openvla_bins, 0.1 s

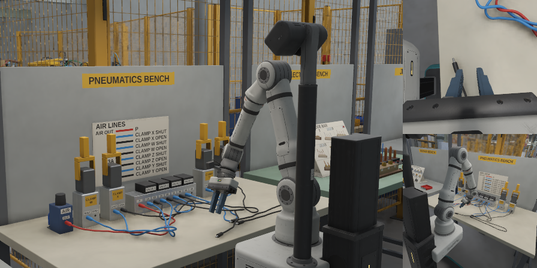R 52 279 1875, -30 91 -29, -68 1 73, 24. Base. Camera 633, 0 -99 -15

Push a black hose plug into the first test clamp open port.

133 130 122 128 117 126 57 128 128 128
